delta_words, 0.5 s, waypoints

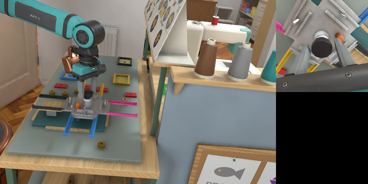R -133 494 902, 0 100 0, -61 0 -79, 49. Camera 620, 5 46 89, 99 -11 0

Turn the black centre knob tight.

R down 1 cw 3 close 20
